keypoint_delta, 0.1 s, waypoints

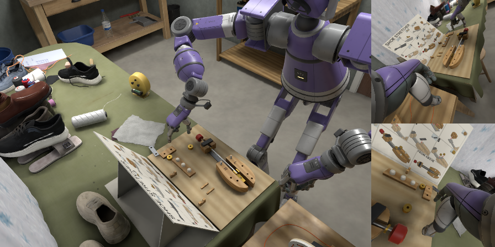R -90 813 802, -1 100 0, -86 -1 -50, 52, tips 15 1 124, 15 93 126, 7 44 74, -10 40 66. L 280 724 472, 0 100 0, 100 0 -4, 42, tips 15 -18 124, 24 -75 126, 6 -75 125, -10 -40 66. Base. Camera 1595, -5 68 73, 100 8 0

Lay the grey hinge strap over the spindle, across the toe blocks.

R477484487483501490517501510t501515483i501487483m500500501r500500500 L500500500504500500495500500t500500500i500500500m500501500r500500498
